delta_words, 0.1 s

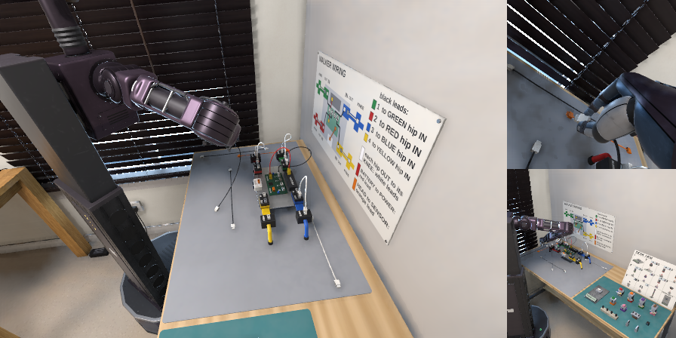R -142 511 851, -3 95 31, 3 -31 95, 2, tips 14 29 105, 13 50 106, 5 38 53, -9 36 47, -18 35 43. Base. Camera 646, -5 60 80, 100 8 0

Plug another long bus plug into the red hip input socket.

R right 10 up 6 near 15 tipnear 4 ccw 6 tipright 6 close 2t500511496i502489496m500500501r500500500l501499501 B500500500
